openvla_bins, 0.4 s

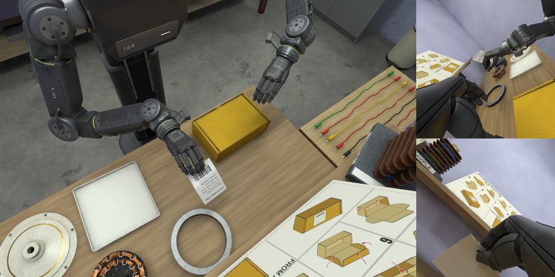R -23 77 617, 44 87 19, 38 1 -93, 0, tips 13 36 104, 18 45 105, 4 44 105, -11 41 101, -23 41 92. L 162 -138 725, -26 71 66, 48 -50 72, 59, tips 12 -3 104, 18 -76 105, 3 -75 106, -10 -76 102, -23 -77 91. Base. Camera 778, 6 -48 -88

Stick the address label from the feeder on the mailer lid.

126 130 127 128 128 128 0 128 128 128 128 128 128 128 128 128 128 128 128 128 128 128 126 129 127 129 128 128 187 128 128 128 128 128 128 128 128 128 128 128 128 128 128 128 114 150 128
